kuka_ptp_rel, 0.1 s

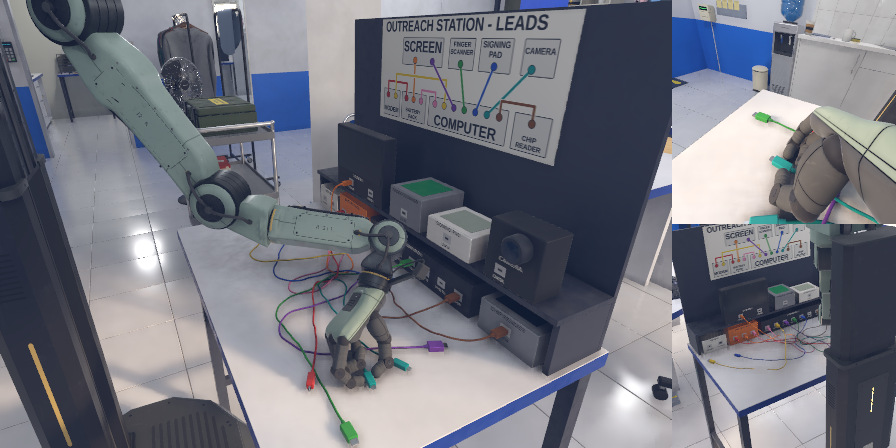R joints 33 27 58 -42 -99 147, 440 -438 -2, 6 -45 -89, -99 -12 0, 7, tips 22 38 128, 24 75 131, 8 52 89, -14 48 80. Torso joints 691. Camera 172 -937 566, 35 84 -42, 92 -39 -1

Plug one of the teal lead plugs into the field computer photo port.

PTP_REL {A1 -0.01, A2 0.05, A3 -0.11, A4 0.00, A5 0.02, A6 0.03}
GRIP(7.3)
